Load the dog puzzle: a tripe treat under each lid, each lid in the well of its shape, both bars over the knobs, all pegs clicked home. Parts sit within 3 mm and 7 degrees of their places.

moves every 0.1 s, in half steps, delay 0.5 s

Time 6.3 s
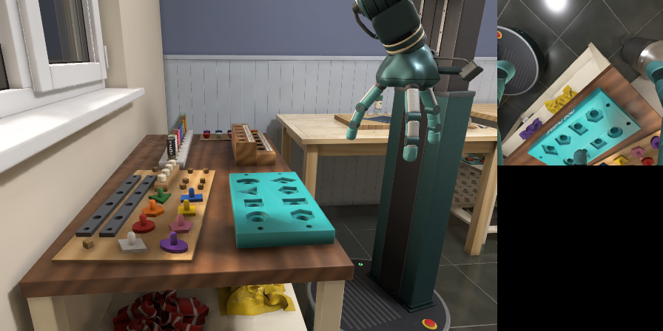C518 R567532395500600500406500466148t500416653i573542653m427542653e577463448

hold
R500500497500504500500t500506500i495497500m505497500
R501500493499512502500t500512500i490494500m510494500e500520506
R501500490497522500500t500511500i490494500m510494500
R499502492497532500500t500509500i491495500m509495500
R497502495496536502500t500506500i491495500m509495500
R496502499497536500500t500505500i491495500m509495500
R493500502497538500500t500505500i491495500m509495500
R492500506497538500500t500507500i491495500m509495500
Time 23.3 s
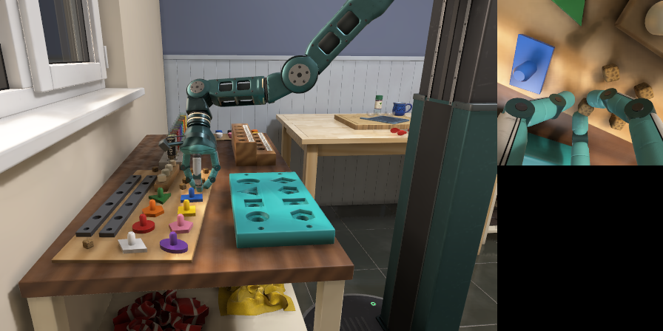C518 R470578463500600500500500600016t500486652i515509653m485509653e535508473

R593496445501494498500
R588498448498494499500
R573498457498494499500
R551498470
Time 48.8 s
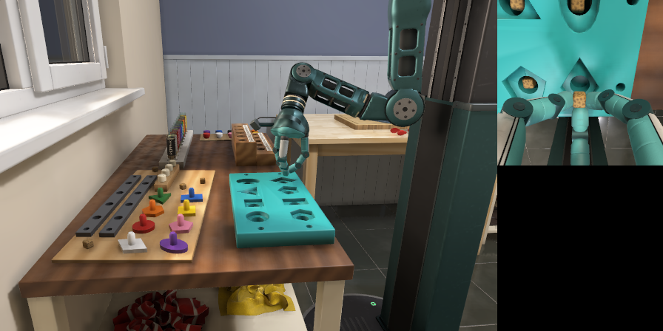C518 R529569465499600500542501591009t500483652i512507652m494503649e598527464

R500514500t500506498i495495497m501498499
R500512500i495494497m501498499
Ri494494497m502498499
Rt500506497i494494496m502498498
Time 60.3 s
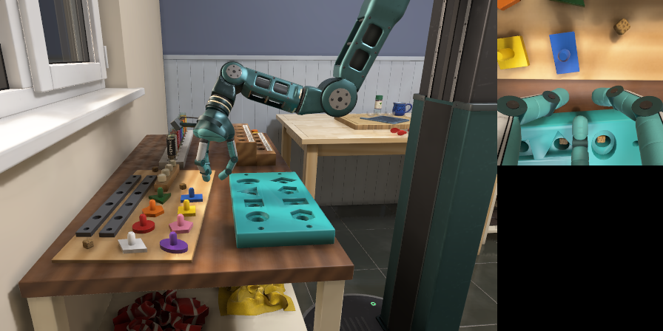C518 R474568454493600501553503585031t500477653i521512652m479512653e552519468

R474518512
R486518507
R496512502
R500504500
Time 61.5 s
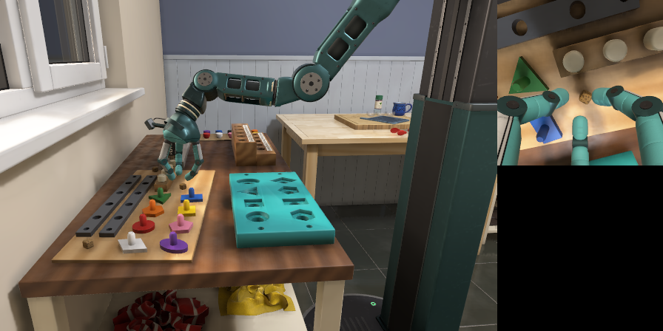C518 R456572463489599501570507571031t500477653i521512652m479512653e540513470

R500510500
hold
hold
R500500500
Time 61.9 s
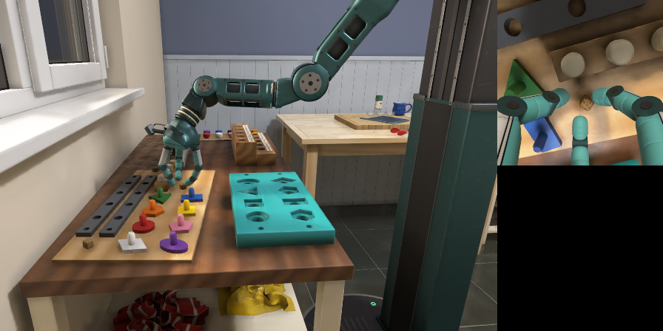C518 R456577463490599501570506571031t500477653i521512652m479512653e540512470

Rt500503500i498499500m503498500
Rt500506500i493496500m505497500
Ri491495500
Rt500506500i496498500m505497500
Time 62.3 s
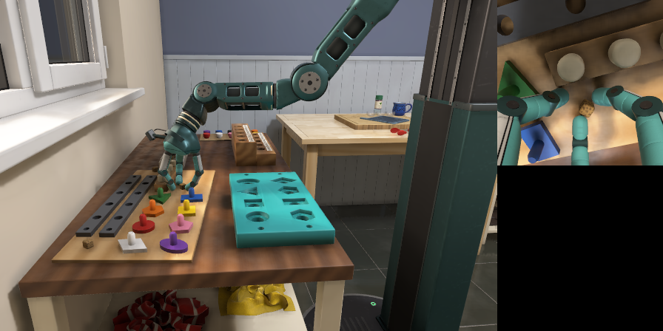C518 R456579463489599501570507571031t500477653i521512652m479512653e540512470

Rt500505500i496498500m505497500
Rt500503499i497498498m504497498
Rt500504497i492496496m508496495
Rt500506496i489494494m511494493
R500498500
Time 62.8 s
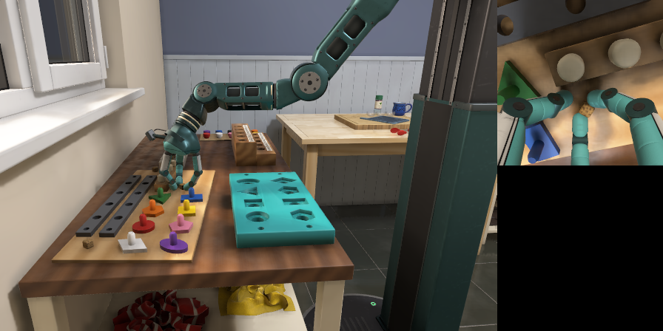C518 R456579463489599501570507571018t500483653i514508653m484509653e540512470

R500488500
R503476500
R507456495
R517444489
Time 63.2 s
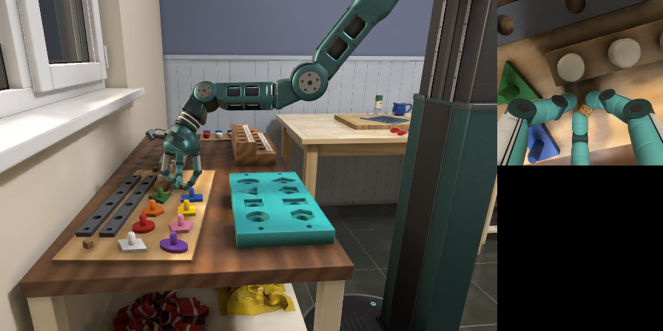C518 R456579463489599501570507571011t500489650i513508652m486508652e540512470

R532452477501494498500
R550472466501484498500
R565486453501476498500
R578496445500470497500
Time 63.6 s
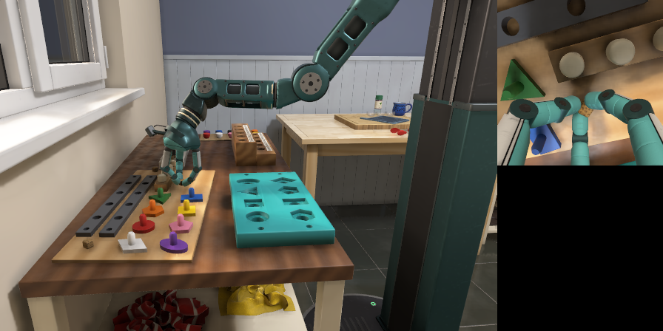C518 R457574463489599501570507571009t500492649i513507652m487508652e541513470

R586502439498468499500
R590504437498468499500
R591504435501468498500
R590502437500470500500
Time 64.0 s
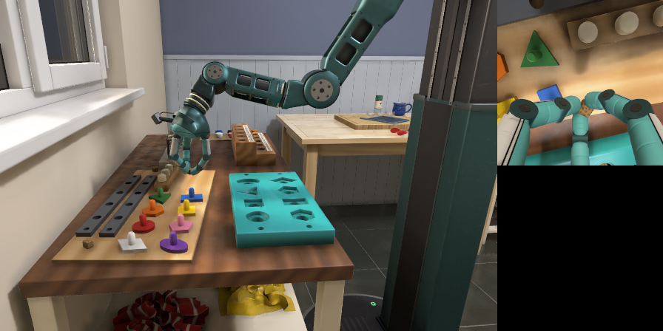C518 R465567457489599501565506576009t500492649i513507652m487508652e546517468

R590502437498470499500
R590504437498470499500
R590504437498470499500
R590502437498470499500
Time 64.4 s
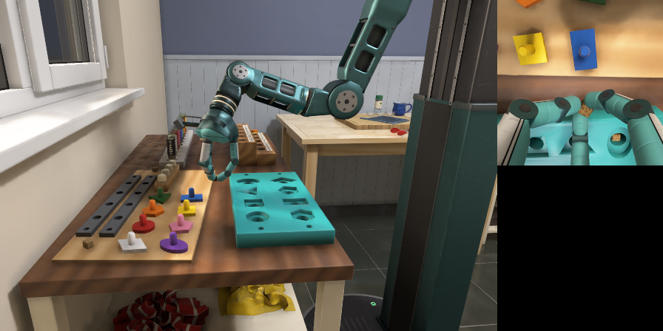C518 R486567442490599499542505591009t500492649i513507652m487508652e564524464

R591502435498468499500
R588504438498470499500
R578504445498474499500
R564502455498478499500
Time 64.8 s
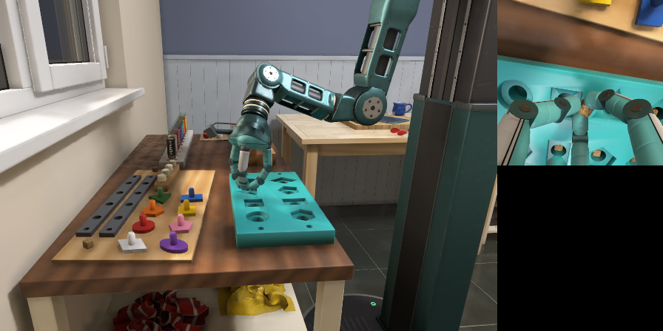C518 R505568428490599496521506598009t500492649i513507652m487508652e577527464

R544502469500484500500
R527500481500490500500
R512500492
R503500497498500499500
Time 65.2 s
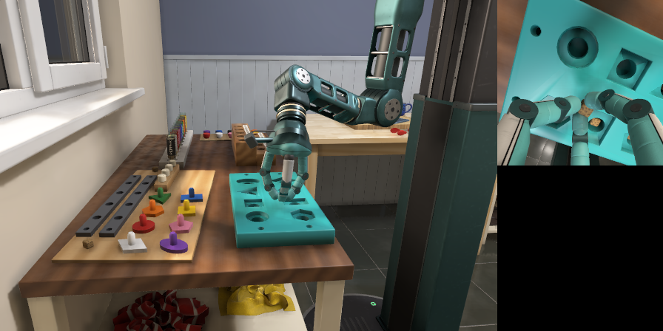C518 R524568415491599494499506600009t500492649i513507652m487508652e586528465

hold
R499500502
hold
R500506500
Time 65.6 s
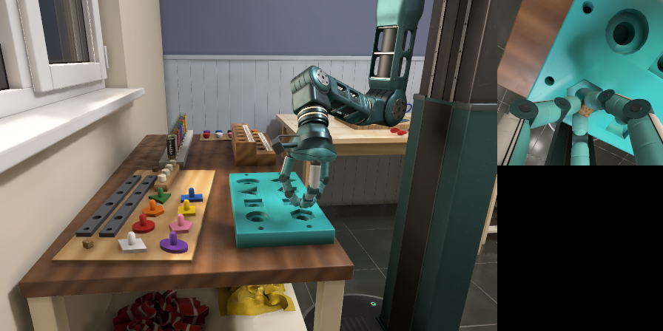C518 R531568410492599494491506599009t500492649i513507652m487508652e588528466

R501512498
R501514498
R501512498
R500508500
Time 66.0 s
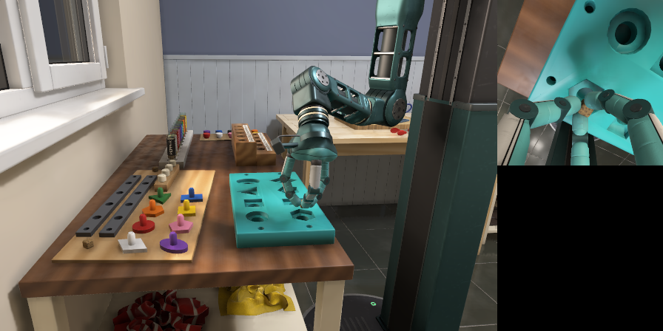C518 R531568410492599493491506599009t500492649i513507652m487508652e588528466

hold
hold
hold
Rt500498501i492496496m508495496
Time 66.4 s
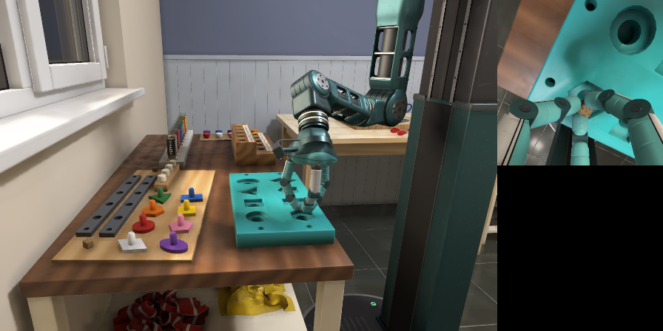C518 R531571410492599493491506599009t500492649i513507652m487508652e588528466

R500502500t500493502i498499498m502499498
Rt500487503i505503500m496502500
R500502500t500487503i507504501m494504501
R500502500i507504501m494504501
hold
R496496499i502501500m498501500
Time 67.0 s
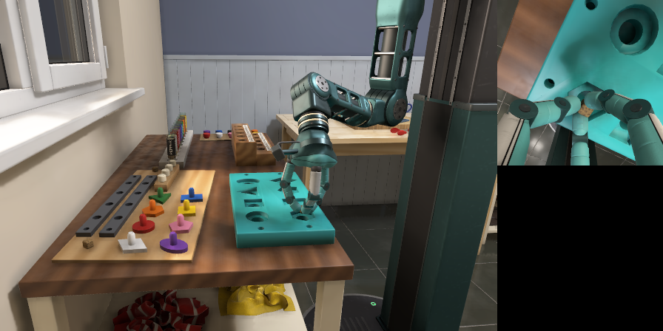C518 R531572410492599493491506599011t500490650i513508652m486508652e589528467

R487488497
R467488493500500503500
R444492489502502507500
R423494485505504512500
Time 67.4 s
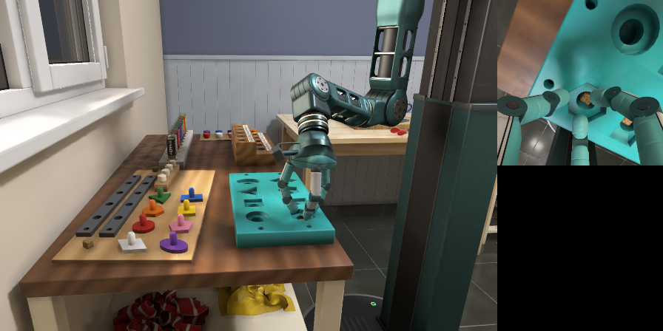C518 R531572410492599493491506599029t500477652i519511652m480511652e589528467

R409496484507506516500
R403498481504506517500
R402498483504504517500
R402498483504504517500
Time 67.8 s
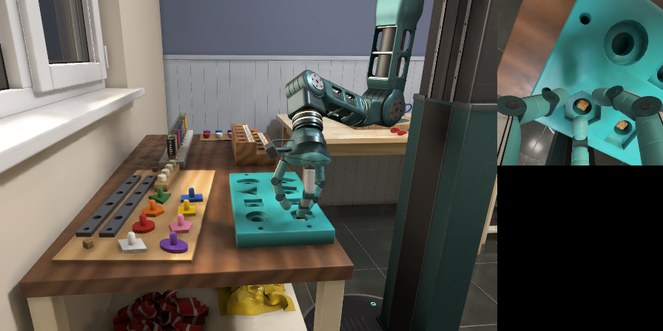C518 R524570408490599494491505599031t500477653i520512652m480512652e583527463

R400496482504504517500
R400496482504504517500
R402498480504504517500
R403498481504504517500
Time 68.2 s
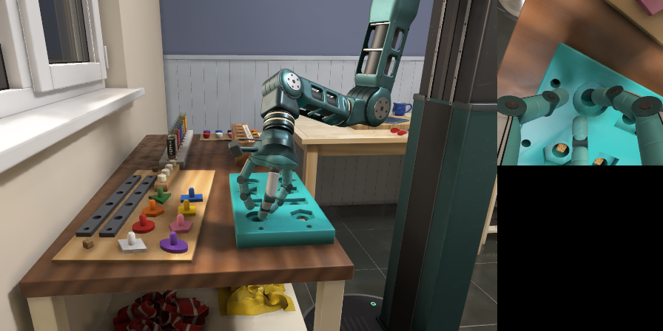C518 R503569405478598499495500600031t500477653i520512652m480512652e571525456

R405498483504504517500
R414498485503506518500
R426498485503506518500
R439498488503502513500
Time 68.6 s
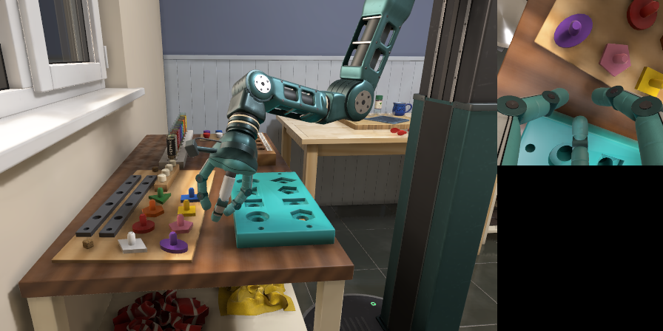C518 R481569401467594503498496600031t500477653i520512652m480512652e557520449

R451498490502500507500
R464500493
R475500495
R487500500
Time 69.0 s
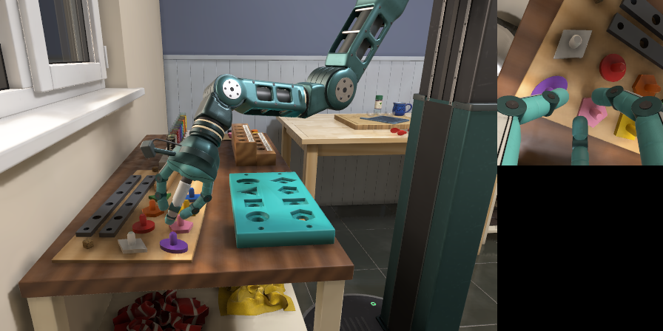C518 R464569398457590507502493600031t500477653i520512652m480512652e548514444

hold
hold
R501500498
hold
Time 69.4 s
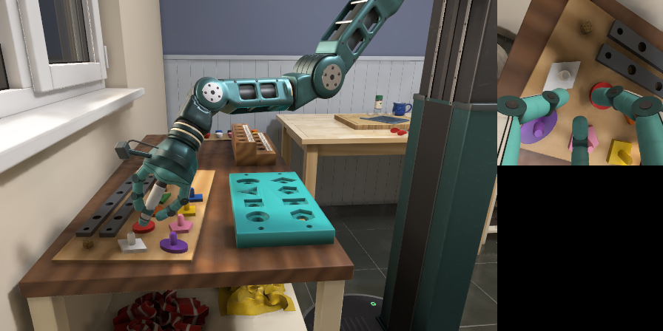C518 R453569396453588509503492600031t500477653i520512652m479512652e539506440

hold
hold
R500498500e502510501
Re503516503
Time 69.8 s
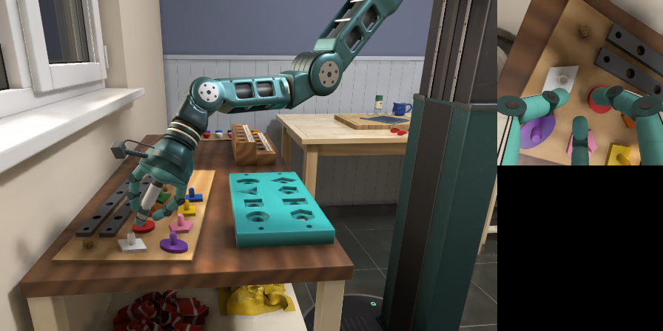C518 R453568397453588509503492600031t500477653i520512652m480512652e538506440

Re503520503
Re503522503
Re503528503
Re502530501
R500498500e502534501
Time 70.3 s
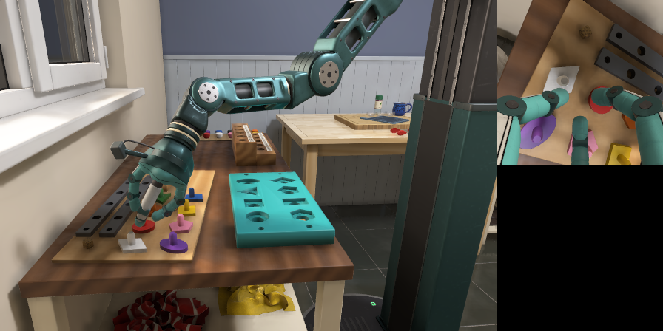C518 R453568396453588508503492600031t500477653i520512652m480512652e538506440

Re500536500
Re500538500
Re497538500
Re496538499
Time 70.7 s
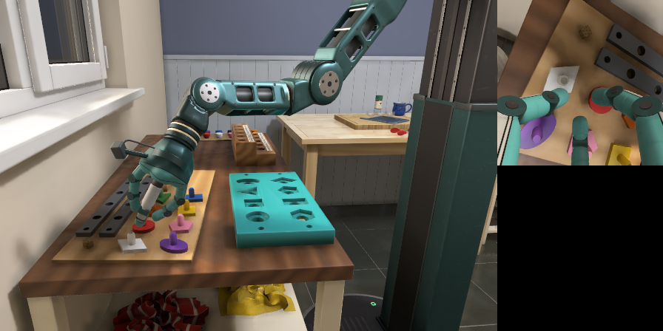C518 R453568396453588508503492600031t500477653i520512652m479512652e539513440

Re496538499
Re494536498
Re494536498
Re493536496
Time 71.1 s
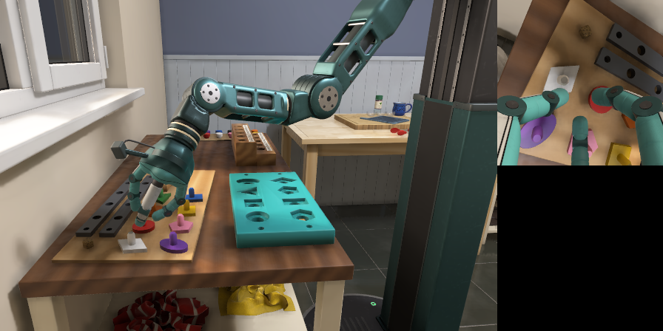C518 R453568396453588508503492600031t500477653i520512652m479512652e539522440

Re493536496
Re491534495
Re491532495
Re491530495
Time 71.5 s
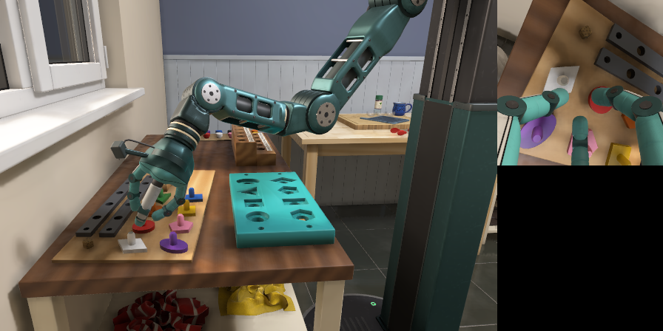C518 R453568396453588508503492600031t500477653i520512652m479512652e538530439

Re491528495
Re493524496
R500500500e493520496
Re494516498
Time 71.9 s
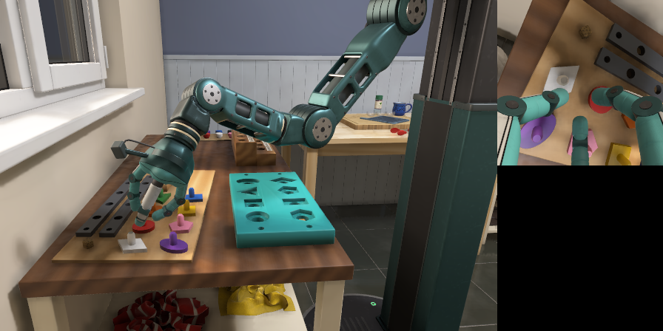C518 R453568396453588508503492600031t500477653i520512652m479512652e536537438

R500502500e494514498
Re496510499
hold
hold
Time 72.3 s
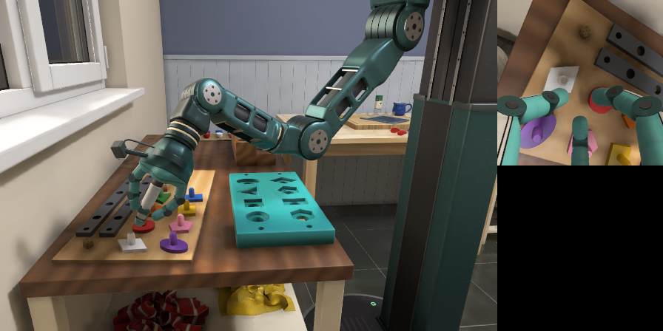C518 R453568396453588508503492600031t500477653i520512652m479512652e534543437

hold
hold
R490502499499500502500
R478502498500502503500
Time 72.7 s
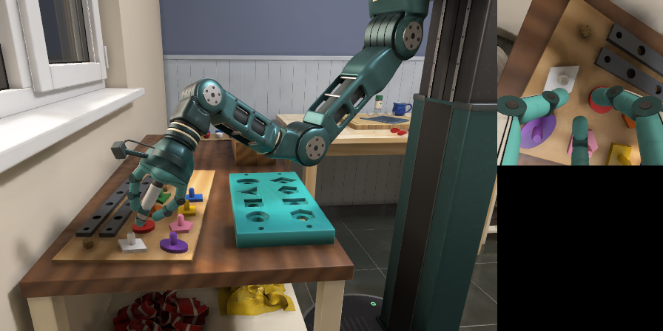C518 R453568396453588508503492600031t500477653i520512652m479512652e533545437

R460502492500502506500
R442502488502502510500
R425502487503504513500
R419502484503504515500
R428504486501502514500
